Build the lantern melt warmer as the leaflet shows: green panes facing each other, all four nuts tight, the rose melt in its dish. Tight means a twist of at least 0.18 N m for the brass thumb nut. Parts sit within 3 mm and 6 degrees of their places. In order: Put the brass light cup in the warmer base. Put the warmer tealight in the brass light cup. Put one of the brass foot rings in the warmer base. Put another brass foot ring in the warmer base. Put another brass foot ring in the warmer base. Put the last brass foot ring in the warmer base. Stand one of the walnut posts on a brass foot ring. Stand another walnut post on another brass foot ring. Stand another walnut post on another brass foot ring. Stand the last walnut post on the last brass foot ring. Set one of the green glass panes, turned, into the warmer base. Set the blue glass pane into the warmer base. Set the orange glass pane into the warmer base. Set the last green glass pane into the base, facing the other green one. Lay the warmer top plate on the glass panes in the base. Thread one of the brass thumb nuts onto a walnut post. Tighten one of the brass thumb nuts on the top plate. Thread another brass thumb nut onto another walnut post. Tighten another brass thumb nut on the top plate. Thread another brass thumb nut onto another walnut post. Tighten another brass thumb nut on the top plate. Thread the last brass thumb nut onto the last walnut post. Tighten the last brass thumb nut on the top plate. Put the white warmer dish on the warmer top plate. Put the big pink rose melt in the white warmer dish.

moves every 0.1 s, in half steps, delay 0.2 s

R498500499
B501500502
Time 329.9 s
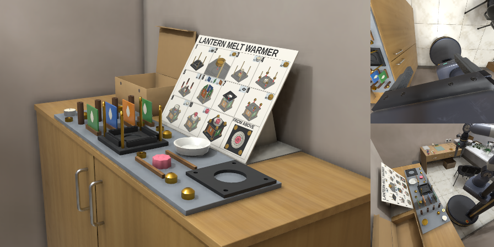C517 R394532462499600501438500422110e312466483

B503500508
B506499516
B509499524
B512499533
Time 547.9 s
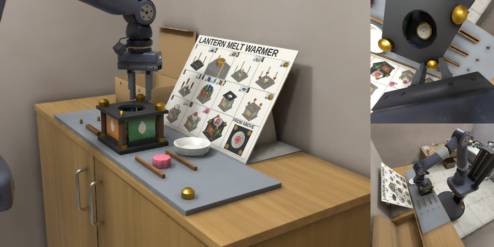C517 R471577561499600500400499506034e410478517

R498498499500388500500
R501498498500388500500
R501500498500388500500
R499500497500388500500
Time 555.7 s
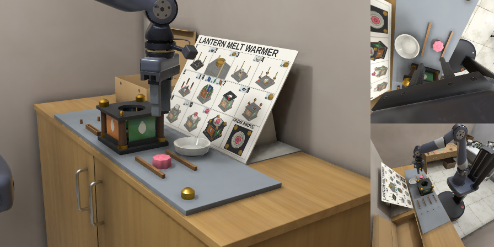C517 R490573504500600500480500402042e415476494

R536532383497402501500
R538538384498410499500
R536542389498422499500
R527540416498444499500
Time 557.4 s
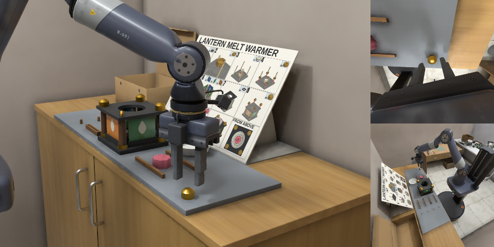C517 R503596461500600500580500440042e434490477

R498516499
hold
hold
R497498501500500500473
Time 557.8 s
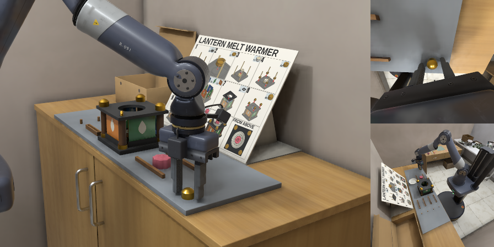C517 R503601461500600500580500440042e436492476

hold
hold
hold
hold
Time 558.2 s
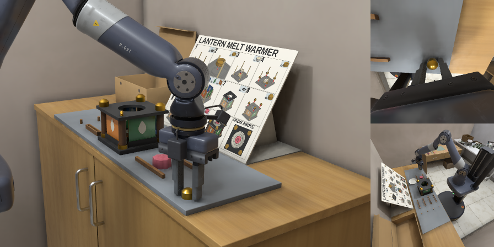C517 R503601461500600500580500439029e436492476

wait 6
R499498502
hold
hold
hold
R496480505501496498500
R491458511501490498500
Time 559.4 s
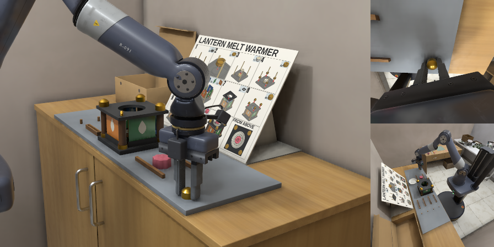C517 R503601461500600500580500439026e436492477

R474440537500468500500
R458430563499442502500
R447430580499420502500
R443438584501406503500
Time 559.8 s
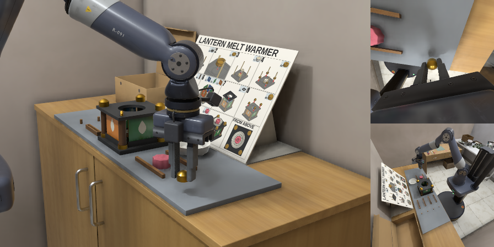C517 R498589469500600500592500461026e427484481

R443448583501400503500
R447452580499400502500
R448456578500402500500
R448460578501400503500
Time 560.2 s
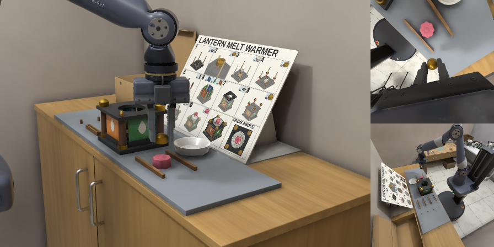C517 R486577487500600500595500532026e413475489

R446462581501400503500
R445460585501400503500
R440462590502406501500
R440466592502414501500
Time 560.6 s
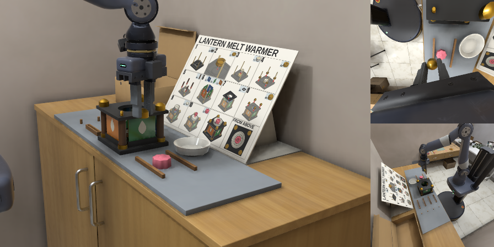C517 R476570502499600500555501583026e404471493

R450478577502436501500
R463490556501460503500
R479500535501480503500
R489506517
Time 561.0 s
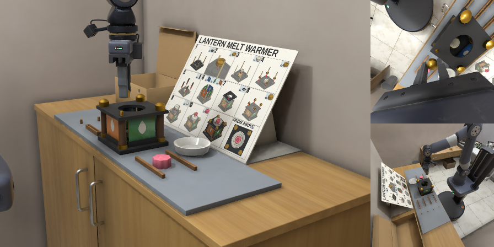C517 R464564521499600500500500600026e392468496

R495506507
hold
hold
hold
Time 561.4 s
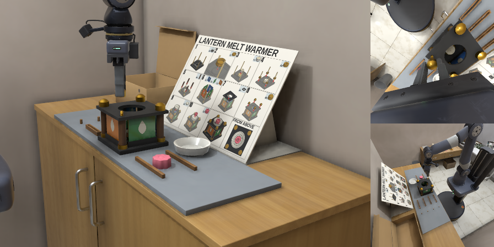C517 R463565524498600500497500600026e392468497

hold
hold
R501500498
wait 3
R501516498
R501534498501500498500
R501540498
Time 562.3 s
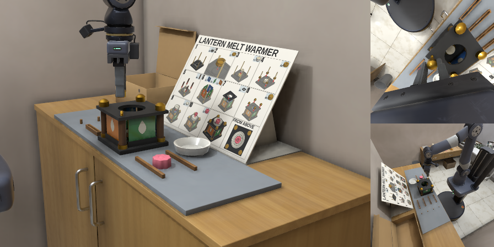C517 R463566524498600500497500600026e393468497

R500534500
R500526500
R500518500
R499512497
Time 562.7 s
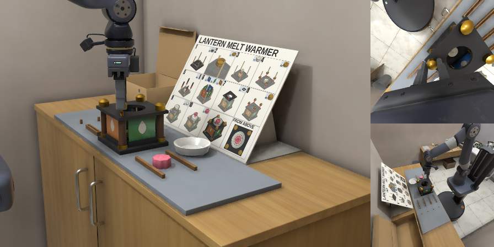C517 R463573524499600500497500600026e395469498

R498510499
R500504500
hold
hold
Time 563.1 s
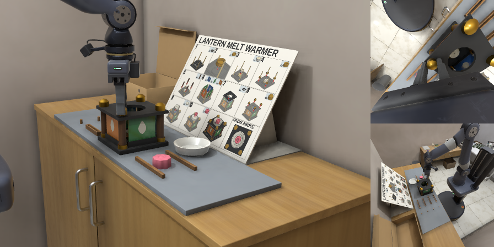C517 R463576524499600500497500600026e397470499

R500500500500524500500
R500500500500552500500
R500500500500580500500
R500500500500602500500
R500500500500612500500
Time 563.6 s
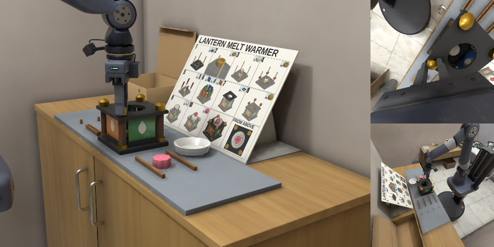C517 R463576524499600500523500597026e397470499

R500500500500616500500
R500500500500616500500
R500500500500616500500
R500500500500616500500
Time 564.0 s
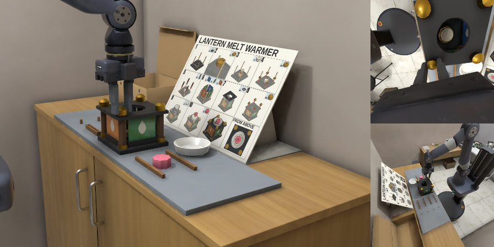C517 R463576524499600500588501548026e397470499

R500500500500616500500
R500500500500616500500
R500500500500616500500
R500500500501614498500
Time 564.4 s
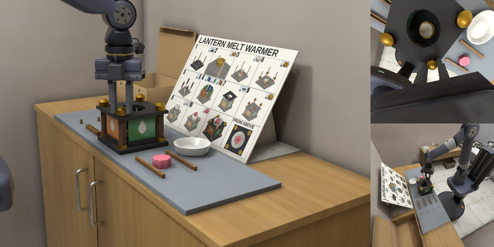C517 R463576524499600500593501464026e397470499

R500500500501614498500
R500500500500616500500
R500500500500614500500
R500500500500616500500
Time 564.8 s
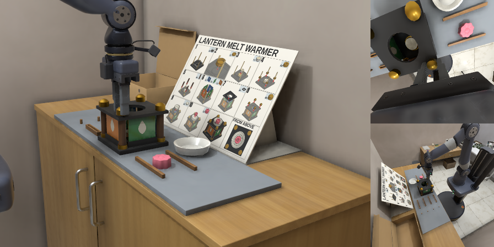C517 R463576524499600500534500406026e397470499

R500500500500618500500
R500500500500616500500
R500500500500616500500
R500500500500616500500
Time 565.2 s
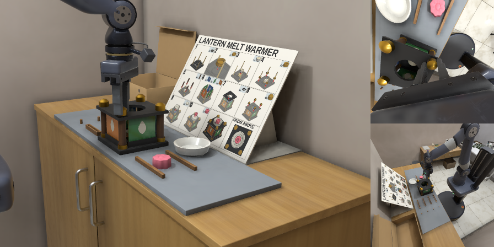C517 R463576524499600500450499414026e397470499

R500500500500614500500
R500500500500616500500
R500500500500616500500
R500500500500614500500
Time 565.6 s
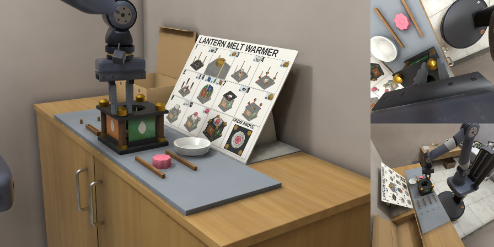C517 R463576524499600500402499482026e397470499

R500500500498612499500
R500500500500592500500
R500500500500566500514
R500500500500534500508
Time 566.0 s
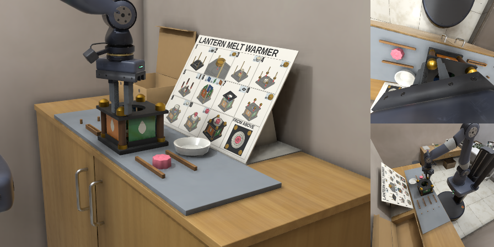C517 R463576524499600500421499561026e397470499

R500500500500512500500
hold
R499498497500496500500
R498498499500476500500
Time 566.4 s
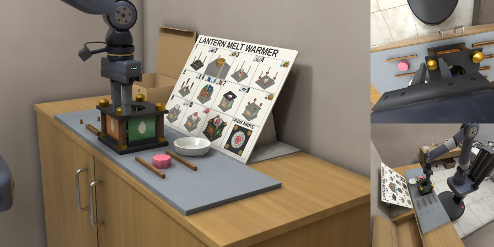C517 R463576524499600500436499577034e397470499

R498500499500450500500
R500500500500420500500
R501500498500396500500
R501500498500386500500
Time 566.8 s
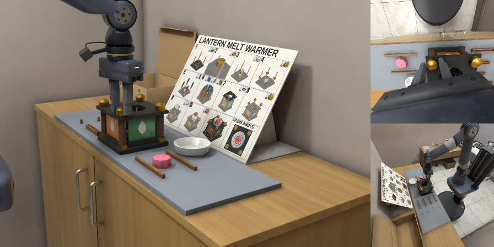C517 R463576524499600500419499558034e397470499

R499500497500386500500
R498500499500386500500
R500498500500386500500
R501498498500386500500
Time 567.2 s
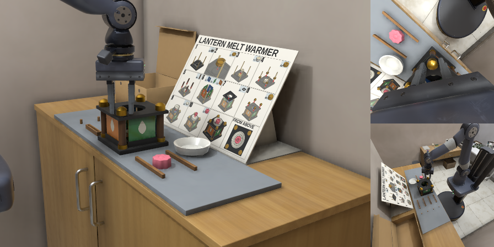C517 R463576524499600500403499477034e397470499

R499500497499384502500
R498500499499386502500
R500500500500384500500
R501500498500384500500
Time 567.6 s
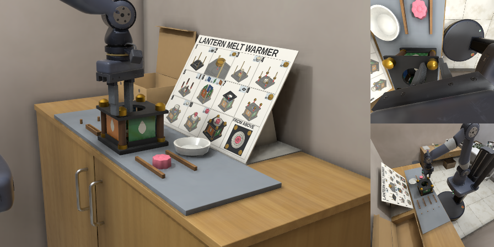C517 R463576524499600500454499411034e397470499

R499500497500384500500
R500498500499386502500
R500498500499386502500
R500500500500384500500
